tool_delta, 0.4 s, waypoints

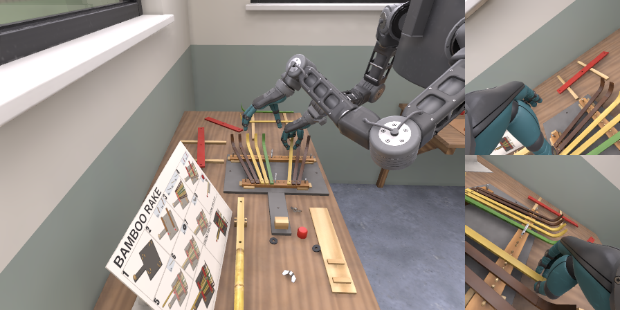R 257 623 1051, 0 100 -1, -98 0 19, 12, tips 15 33 124, 24 61 125, 6 60 125, -10 42 57. L 104 430 873, 0 100 0, 100 0 -3, 96, tips 15 12 123, 21 -106 124, 4 -106 125, -13 -107 122. Base. Camera 650, 0 54 84, 100 0 0

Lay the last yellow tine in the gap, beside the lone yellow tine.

R500500499500500500504t500499500i500502500m500501500r500499505 L500500500 B500500500
